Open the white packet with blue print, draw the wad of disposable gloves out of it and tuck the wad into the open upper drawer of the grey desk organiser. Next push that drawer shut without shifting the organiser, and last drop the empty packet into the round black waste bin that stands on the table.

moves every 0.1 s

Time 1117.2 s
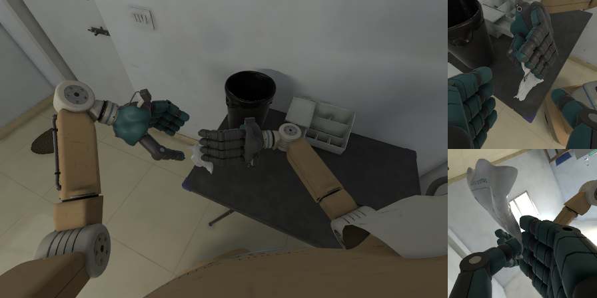C554 R488627349401501489509450414000t500486679i543506685m514506685r486506685l457506685e579618277 L462619349572568513518500402099t500564680i543439684m514439684r486439684l457439684e428606265

hold
hold
hold
hold
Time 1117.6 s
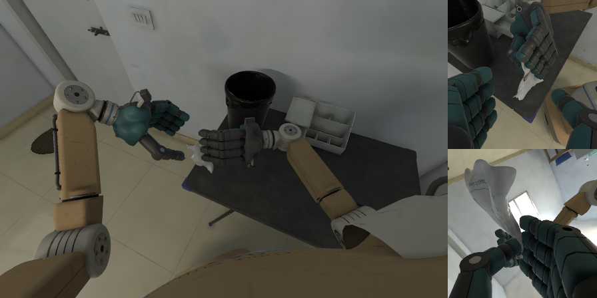C554 R488627349401501489509449414000t500486679i543506685m514506685r486506685l457506685e579618277 L462619349572568513518500402099t500564680i543439684m514439684r486439684l457439684e428606265

hold
hold
hold
hold
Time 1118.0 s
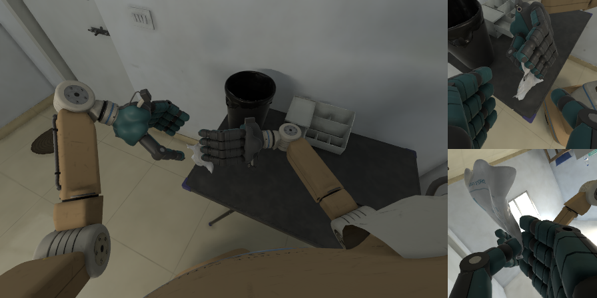C554 R488627349401501489509450414000t500486679i543506685m514506685r486506685l457506685e579618277 L462619349572568513518500402099t500564680i543439684m514439684r486439684l457439684e428606265

hold
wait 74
L495505496501501493500t500496500i500504500m500504500r500504500l500504500
L489512493502502485500t500495500i500505500m500505500r500505500l500505500
L485517491502501482500i500505500m500505500r500505500l500505500
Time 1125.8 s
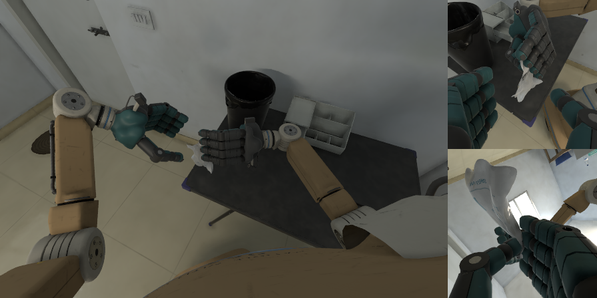C554 R488627349401501489509449414000t500486679i543506685m514506685r486506685l457505685e579618277 L460621348579560513516500401095t500562680i543442684m514442684r486442684l457442684e423607263

L485516491503501482500t500493500i500507500m500507500r500507500l500507500
L489515492502501483500t500489500i500511500m500511500r500511500l500511500
L492516492501500483500t500496500i500501500m500501500r500501500l500501500
L494517493500500483500t500487499i500505500m500505500r500505500l500505500
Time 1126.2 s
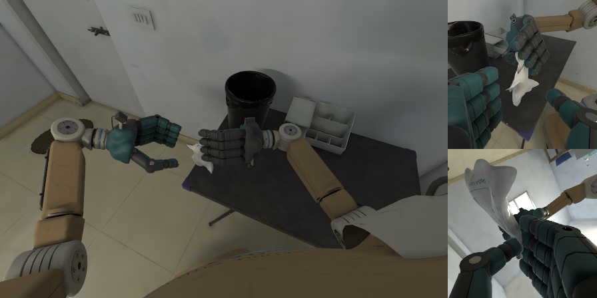C554 R488627349401501489509450414000t500486679i543506685m514506685r486506685l457505685e580618277 L456628345592537512514499401079t500555681i543450684m514450684r486450684l457450684e417609257

L495518493499500484500t500497500i500504500m500504500r500504500l500504500
L497518493499500484500i500501500m500501500r500501500l500501500
L499518493498501485500t500489498i500506499m500506499r500506499l500506499
L500518494497501486500t500499500i500502500m500502500r500502500l500502500
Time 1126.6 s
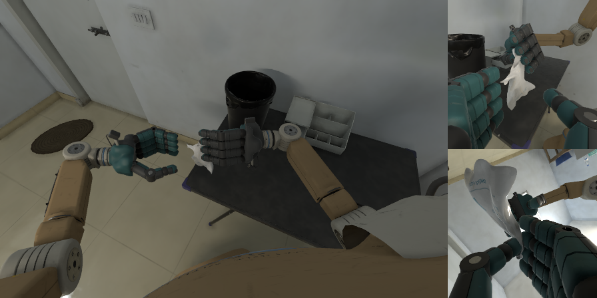C554 R488627349401501489509450414000t500486679i543506685m514506685r486506685l457506685e580618277 L454637343598514511512494401072t500550680i543452683m514452683r486452683l457452683e416607259

L501517494497500487500t500493500i500503500m500503500r500503500l500503500
L501511495498500492500t500503500i500499500m500499500r500499500l500499500
L501503497500500497500t500503500
L500498498i500499500m500499500r500499500l500499500
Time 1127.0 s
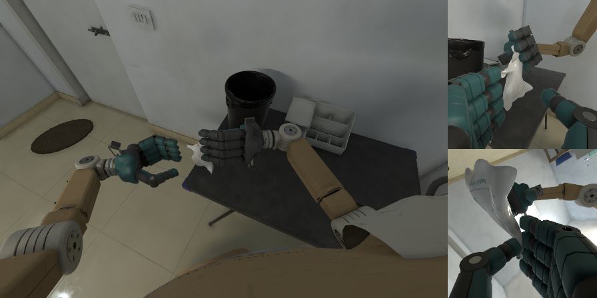C554 R488627349401501489509449414000t500486679i543506685m514506685r486506685l457505685e580618277 L455642341599500511511490401067t500547680i543454683m514454683r486454683l457454683e415602266

hold
hold
hold
hold
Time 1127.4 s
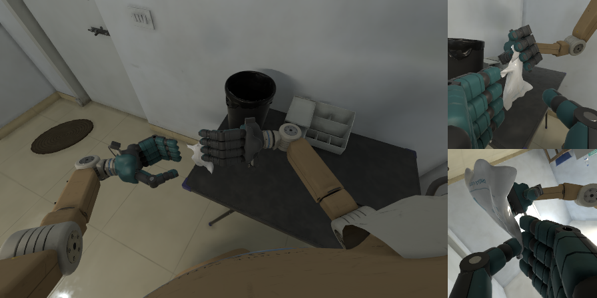C554 R488627349401501489509449414000t500486679i543506685m514506685r486506685l457506685e580618277 L455642341599501511511490401070t500549680i543454683m514454683r486454683l457454683e415603265

R500496498500495500500 L503496498t500498500i500501500m500501500r500501500l500501500
R500494498501490500500 L506494499501500500500t500495500i500507500m500507500r500507500l500507500
R500492498501488500500 L507493499i500510500m500510500r500510500l500510500
R500492498501487500500 L506493499501500500500t500495500i500505500m500505500r500505500l500505500
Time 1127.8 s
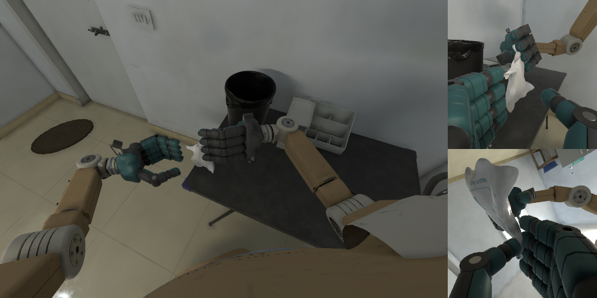C554 R489625348403501478519450416000t500486679i543506685m514506685r486506685l457506685e578616284 L456641342599501511511491401062t500547680i543459683m514459683r486459683l457459683e416604264

R500493497502487500500 L506493498502500500500t500495500i500505500m500505500r500505500l500505500
R499493497502488500500 L507494498t500495500
R499492497501488500500 L507494498501500500500t500495500
R500493497501488500500 L507493498502500500500t500498500i500501500m500501500r500501500l500501500
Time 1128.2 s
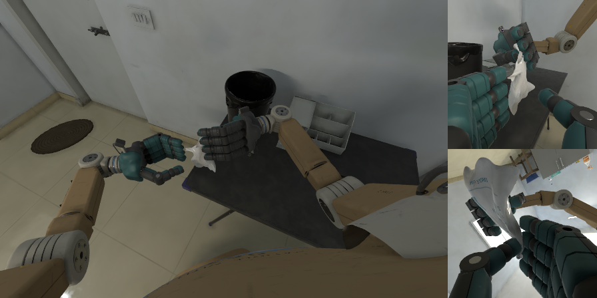C554 R489622347409500458537452420000t500486679i543506685m514506685r486506685l457506685e573613294 L460639342599501511511493401052t500542680i543463683m514463683r486463683l457463683e418606262

R500495498501493500500 L506494498t500493499i500503500m500503500r500503500l500503500
L506494498501500500500t500499500i500501500m500501500r500501500l500501500
L506494498501500500500t500495500i500502500m500502500r500502500l500502500
L506493499502500500500t500500501i500499500m500499500r500499500l500499500
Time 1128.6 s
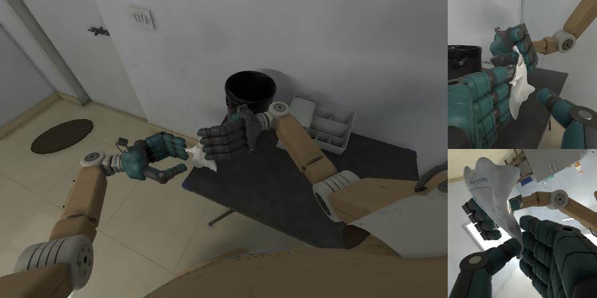C554 R489622347411500455540452422000t500486679i543506685m514506685r486506685l457506685e572612297 L462637342599501511511495401048t500539680i543465683m514465683r486465683l457465683e420608260

L506494499
L506494499501500500500
L504496498501500500500t500501500
hold
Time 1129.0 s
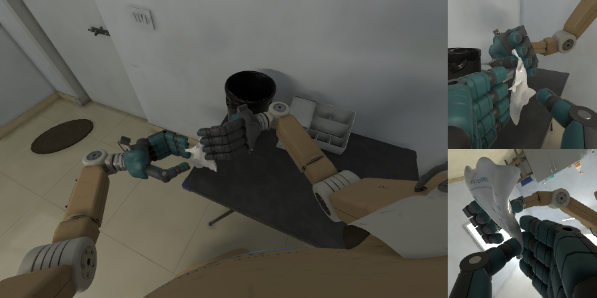C554 R489622347411500455540452422000t500486679i543506685m514506685r486506685l457506685e571612297 L464635342599501511511496401049t500539680i543464683m514464683r486464683l457464683e422609259

R499498498
hold
hold
hold
hold
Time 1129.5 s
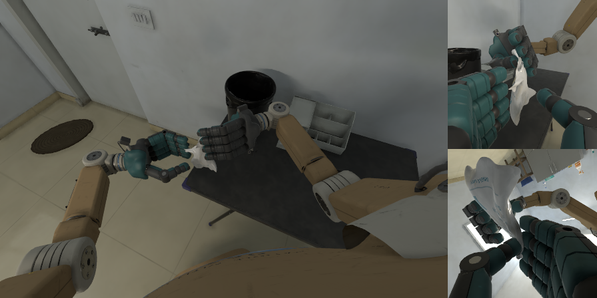C554 R489622347411501455540452422000t500486679i543506685m514506685r486506685l457506685e571612297 L464636342599501511511497401049t500539680i543464683m514464683r486464683l457464683e422609259

hold
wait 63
L504498499t500499500i500501500m500501500r500501500l500501500
L507498499
L509499499
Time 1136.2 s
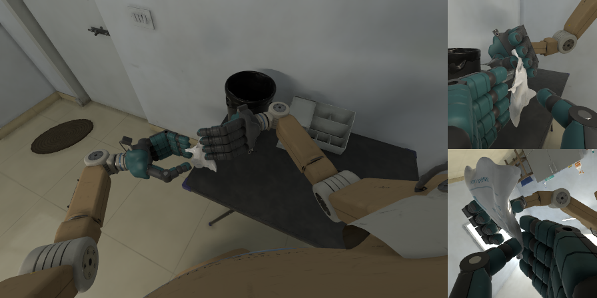C554 R489622347411501455540452422000t500486679i543506685m514506685r486506685l457506685e572612297 L466636342599501511511497401049t500539680i543464683m514464683r486464683l457464683e423609259

L509499500
L509498500
L509498499
L509499499
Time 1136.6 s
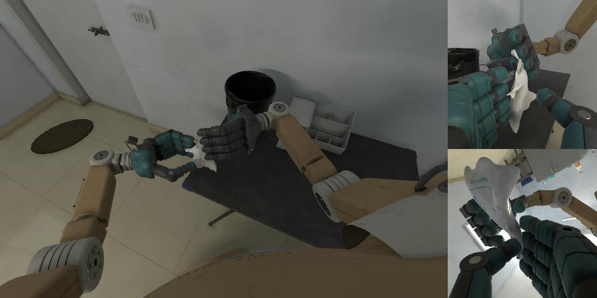C554 R489622347411501455540452422000t500486679i543506685m514506685r486506685l457506685e571612297 L470636343599501511511497401048t500539680i543465683m514465683r486465683l457465683e425609259

L508499499
L508498499
L508498499
L506498499
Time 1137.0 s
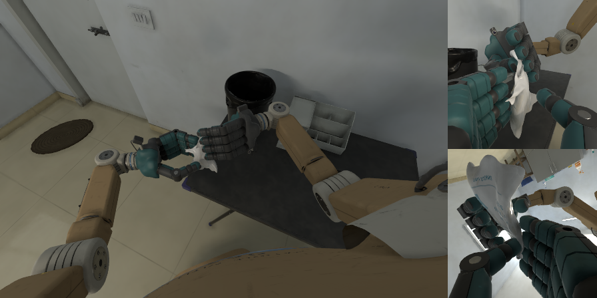C554 R489622347411501455540452422000t500486679i543506685m514506685r486506685l457506685e571612297 L474636343599501511511497401048t500539680i543465683m514465683r486465683l457465683e428610259

hold
hold
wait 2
Lt500495500i500504500m500504500r500504500l500504500
Li500505500m500505500r500505500l500505500
